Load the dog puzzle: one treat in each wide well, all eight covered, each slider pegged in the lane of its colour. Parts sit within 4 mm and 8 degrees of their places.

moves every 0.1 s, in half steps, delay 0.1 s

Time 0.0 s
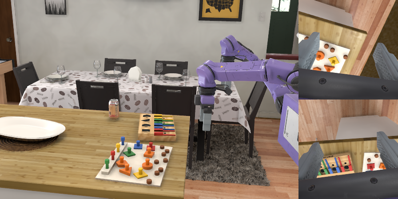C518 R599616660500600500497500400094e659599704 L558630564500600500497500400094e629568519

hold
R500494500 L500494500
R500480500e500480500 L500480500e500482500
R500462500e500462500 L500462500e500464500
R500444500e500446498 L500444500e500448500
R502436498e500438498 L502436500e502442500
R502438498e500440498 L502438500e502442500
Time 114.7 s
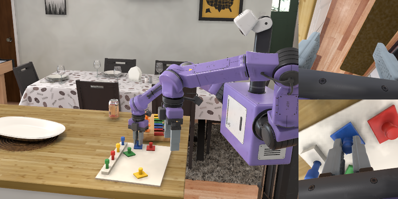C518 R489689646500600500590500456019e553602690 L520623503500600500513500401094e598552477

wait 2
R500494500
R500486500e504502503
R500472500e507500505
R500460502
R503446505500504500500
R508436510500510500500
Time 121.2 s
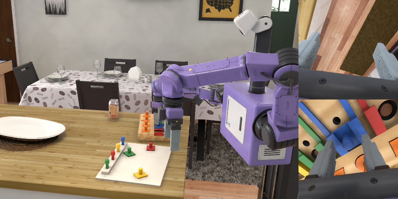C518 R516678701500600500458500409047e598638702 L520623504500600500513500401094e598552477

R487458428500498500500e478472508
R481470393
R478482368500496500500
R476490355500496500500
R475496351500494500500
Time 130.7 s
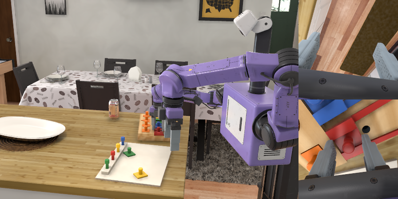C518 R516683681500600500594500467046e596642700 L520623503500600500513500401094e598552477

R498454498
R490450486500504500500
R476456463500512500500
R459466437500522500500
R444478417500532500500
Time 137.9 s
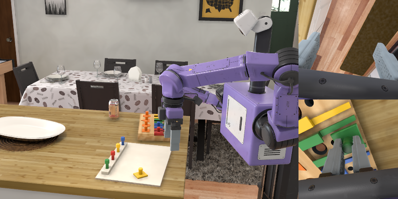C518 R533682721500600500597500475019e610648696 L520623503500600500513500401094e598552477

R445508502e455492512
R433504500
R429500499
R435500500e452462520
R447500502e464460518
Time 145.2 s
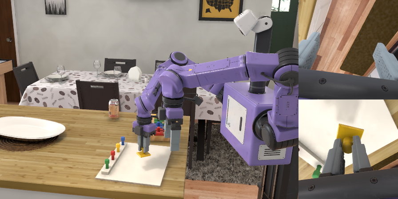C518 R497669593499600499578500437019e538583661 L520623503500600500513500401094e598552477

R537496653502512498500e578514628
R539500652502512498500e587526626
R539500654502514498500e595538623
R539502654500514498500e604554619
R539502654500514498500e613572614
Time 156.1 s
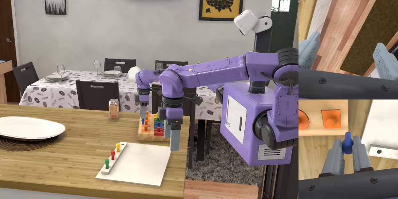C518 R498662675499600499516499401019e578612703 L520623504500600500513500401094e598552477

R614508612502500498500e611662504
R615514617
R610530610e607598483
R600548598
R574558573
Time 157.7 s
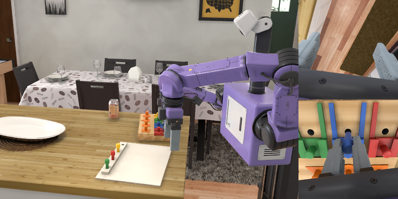C518 R525676701500600500516500401019e605645698 L520623504500600500513500401094e598553477

R502532500e507506495
R500530500
R500528500
R500520500
hold
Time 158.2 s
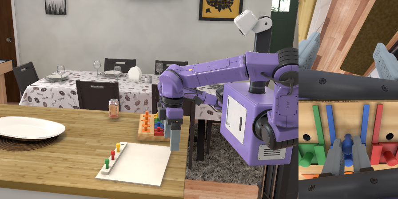C518 R525682701500600500516500401019e606647697 L520623504500600500513500401094e598552477

hold
hold
hold
R500502500500500500527
hold
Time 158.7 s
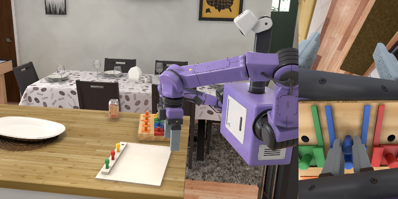C518 R525683701500600500516500401020e606648697 L520623503500600500513500401094e598552477

hold
hold
R500490500
R500476500
R498460498
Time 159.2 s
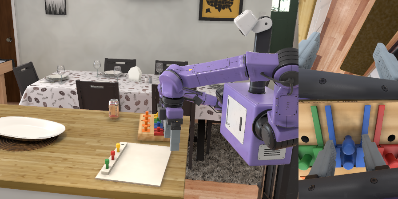C518 R525682701500600500516500401046e606647697 L520623503500600500513500401094e598552477

R496448491
R478448474
R457456445500502500500e453454522
R434468417
R417480397500504500500
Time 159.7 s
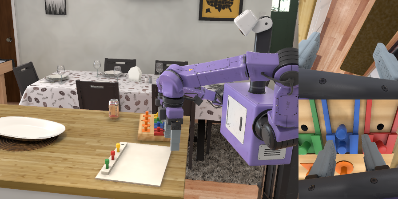C518 R520673695500600500515500401046e601639701 L520623504500600500513500401094e598552477

R411490386
R408496381500504500500
R408498381500504500500
R408498381
R406498383500504502500
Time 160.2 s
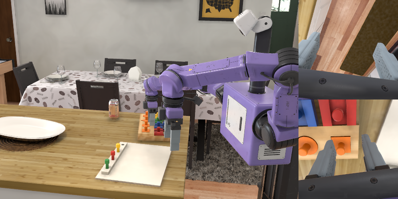C518 R502672672501600501513501401046e579615703 L520623504500600500513500401094e598552477

R404500381498504502500
R402500378497504504500
R403500376497504504500e377424406
R403500376497504504500e384448399
R405502377498504502500e390468392
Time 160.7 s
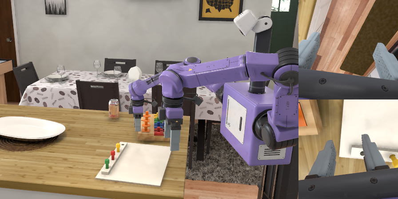C518 R485672652501600501510501401046e559595692 L520623503500600500513500401094e598552477

R407504377e397484387
R408506379498502502500e407498387
R420512394500502502500e423510398
R438516417
R459516444500502502500
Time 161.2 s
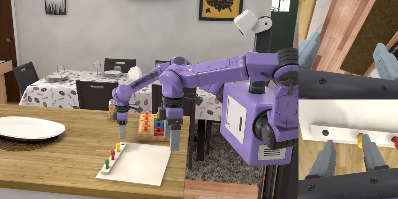C518 R467673629501600501508501400046e537592667 L520623503500600500513500401094e598552477

hold
R490506488498502502500
hold
hold
hold
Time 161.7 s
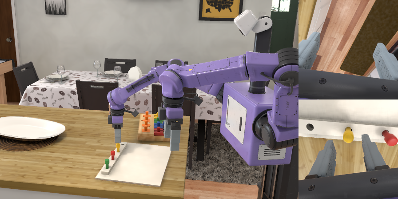C518 R464675625500600500507500400046e534594663 L520623504500600500513500401094e598552477

R502520500500500500495
R502538500500500500493
R504554501
R502554500
R500540500
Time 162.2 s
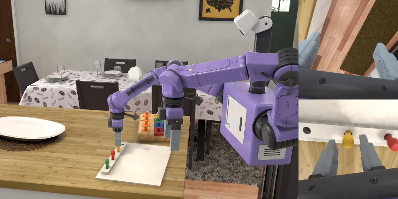C518 R465681625500600500507500400039e533596663 L520623503500600500513500401094e598552477

hold
hold
R500502500500500502461
hold
hold
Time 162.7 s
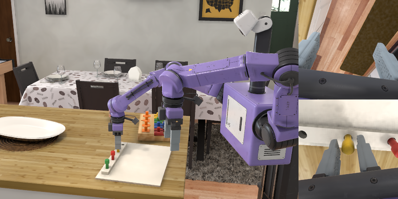C518 R464684625500600500507500400020e532597662 L520623503500600500513500401094e598552477

hold
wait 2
R500484500
R502468500
R502450500
R504436503e512476510
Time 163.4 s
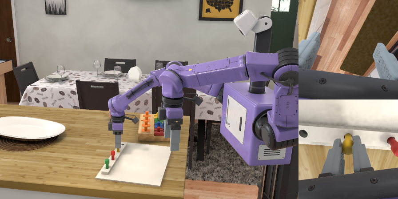C518 R464682625499600500507500400020e533595663 L520623503500600500513500401094e598552477

R511420518e522470524
R521408540e537466543
R538416572e553466565
R551434599500500498500e568476582
R561458619e578494594
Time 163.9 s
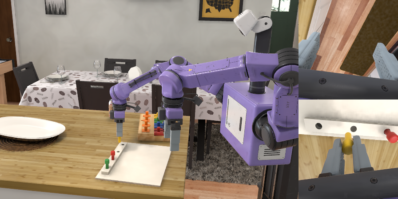C518 R467668630499600500507500400020e539590669 L520623503500600500513500401094e598552477

R568478628e586510599
R571492633e590526598
R571498633e595536593
R571500635e598552587
R573502635
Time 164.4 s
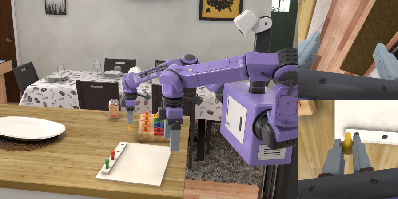C518 R479662654499600499507500400020e555592688 L520623504500600500513500401094e598552477

R573502633
R573504633
R571504633
R571506633
R571506633e576620520
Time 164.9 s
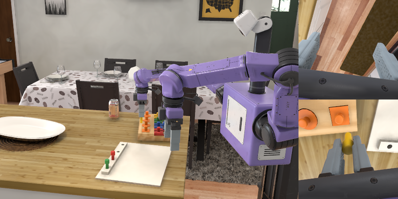C518 R493662680499600499507499400020e575607702 L520623504500600500513500401094e598552477

R571504635
R572504637
R574502638
R574502638e549548497
R574504638
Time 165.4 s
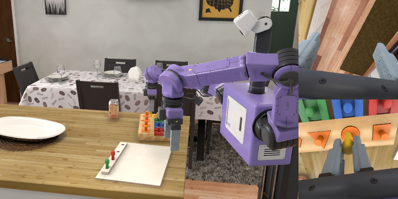C518 R508662708499600499507499400020e590630704 L520623503500600500513500401094e598553477

R574508638
R573516635e531520496
R566532626
R559550610
R544560581
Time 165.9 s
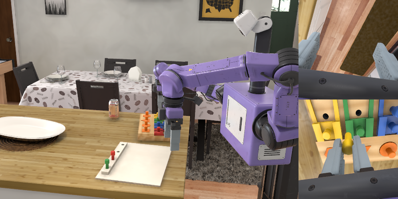C518 R520664731499600499507499400020e595634703 L520623504500600500513500401094e598552477

R527558550
R514542525
hold
hold
hold
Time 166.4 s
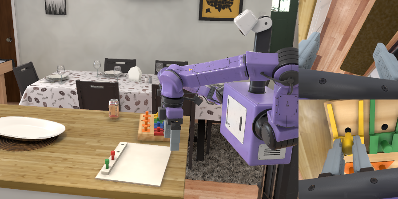C518 R525673742500600500507500400020e597638702 L520623504500600500513500401094e598552477

hold
R502510500
R502518500
R500526500
R500528498
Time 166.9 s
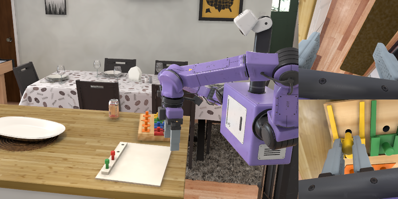C518 R526675742500600500507500400020e597639701 L520623504500600500513500401094e598552477

R500532498
R500532500
R500532500e501518494
R500528500
R500520500
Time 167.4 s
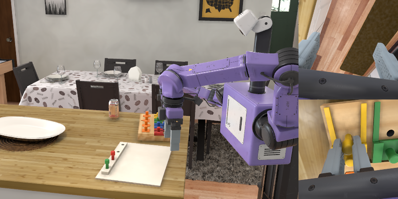C518 R526681742500600500507500400020e597641701 L520623503500600500513500401094e598552477

hold
hold
hold
hold
R500502500500500500527
hold
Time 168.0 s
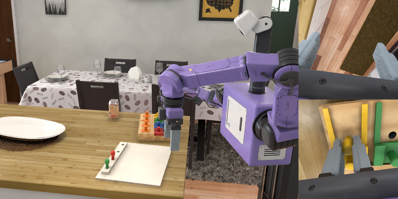C518 R526683742500600500507500400020e597642700 L520623503500600500513500401094e598552477

hold
hold
R500496498
R500484498
R500468498
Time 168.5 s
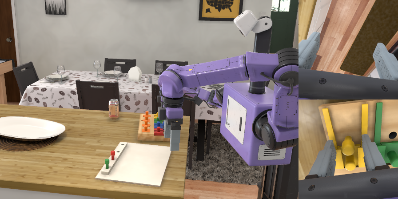C518 R526683742500600500507500400047e597642700 L520623503500600500513500401094e598552477

R498452491
R489444480
R475450447e499480506
R457460411e495482505
R444474382e489480506
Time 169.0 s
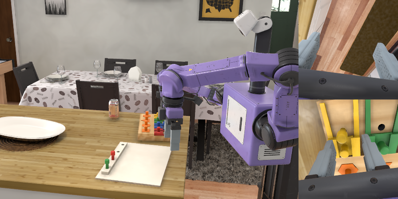C518 R524675737500600500507500400047e597639701 L520623504500600500513500401094e598552477

R437486366e484474507
R435494358e474466509
R433498356e466460510
R433500354
R433502354
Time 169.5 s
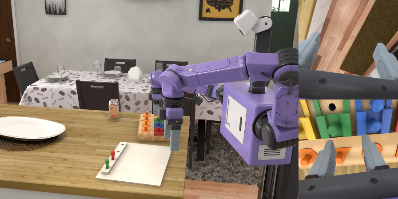C518 R511672712500600501507501400047e594634703 L520623503500600500513500401094e598552477

R433502354
R433502354
R433500354
R433500356
R431500355
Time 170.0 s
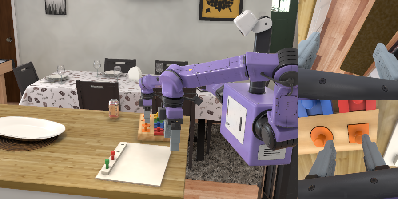C518 R498672684500600501507501400047e581618704 L520623504500600500513500401094e598552477

R431500355
R431500355
R429500353
R429500353
R429500353
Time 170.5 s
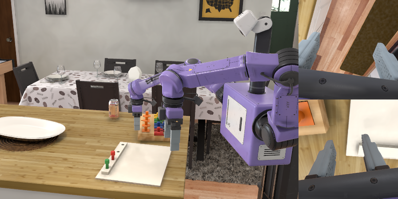C518 R484672654501600501507501400047e556595689 L520623504500600500513500401094e598552477

R430500351e401470394
R432500351e406484389
R430500351e413496384
R432502351e420504380
R431504355e427514375
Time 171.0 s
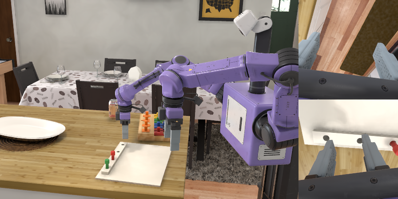C518 R472672629501600501507501400047e541591672 L520623503500600500513500401094e598552477

R436506362e437524377
R448512387
R461516415
R475512449
hold
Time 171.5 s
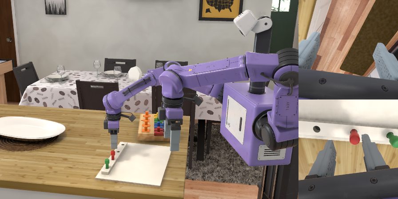C518 R461675605501600500507500400047e528595648 L520623503500600500513500401094e598552477

hold
hold
hold
R500500500
R500504500500500500494
R500520502
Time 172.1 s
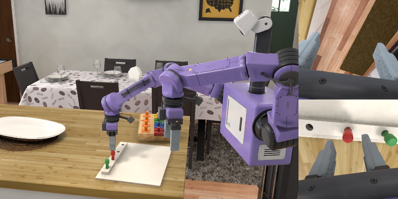C518 R460675604500600500507500400040e528596647 L520623503500600500513500401094e598552477

R502538502
R502552502
R502554500
R500538500
R500522500
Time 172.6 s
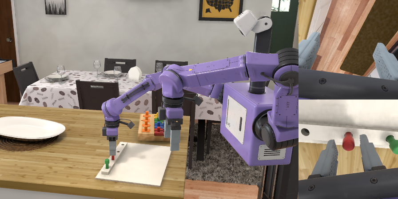C518 R460682604500600500507500400041e527599647 L520623503500600500513500401094e598552477

hold
R500502500500500500460
hold
hold
hold
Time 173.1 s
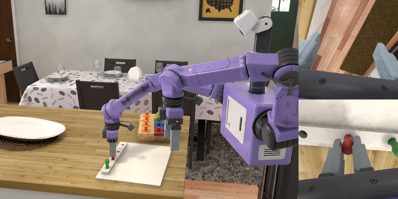C518 R460684604500600500507500400019e527600646 L520623503500600500513500401094e598552477

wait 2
R500484500
R502468500
R502448500e508478512
R505436505
R519422520
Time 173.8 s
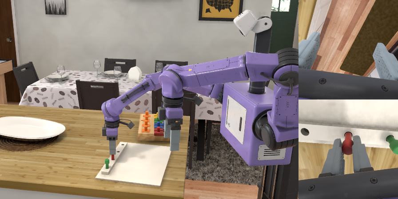C518 R460681604500600500507500400019e527598647 L520623503500600500513500401094e598552477

R533414541
R556424569500500500500
R576442593e563452611
R592466608e575468626
R599484616e584486629
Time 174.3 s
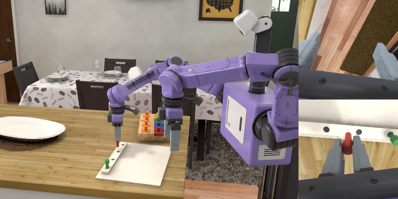C518 R469665615499600500507500400019e537587664 L520623503500600500513500401094e598552477

R600494618e591500624
R600500618e598514622
R601500616e605530617
R601502616e612548612
R601502616e623572608
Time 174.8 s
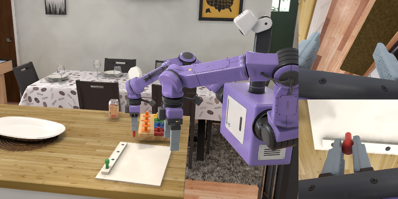C518 R486664635499600500507500400019e552588683 L520623503500600500513500401094e598552477

R603502616e626604598
R601504614e627648584
R599506612e629686564
R599508612e624696533
R596514617
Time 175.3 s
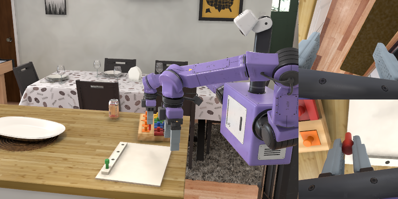C518 R505664658499600499507499400019e577610702 L520623504500600500513500401094e598552477

R594526617
R586542605
R565552579
R542552550
R522540526
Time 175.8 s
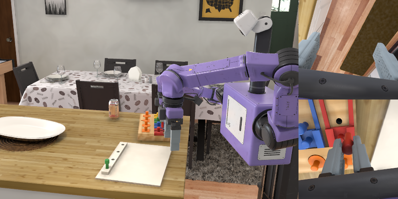C518 R522669678499600499507499400019e599639701 L520623504500600500513500401094e598552477

hold
hold
hold
hold
hold
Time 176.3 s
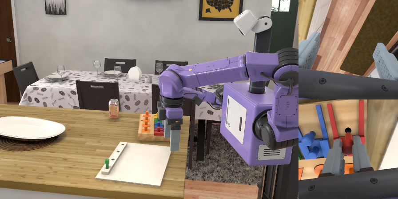C518 R525674681500600500507500400019e603644699 L520623503500600500513500401094e598552477

R500508500e501514494
R502518500
R502526500
R502530500e507514493
R500532498e509508496
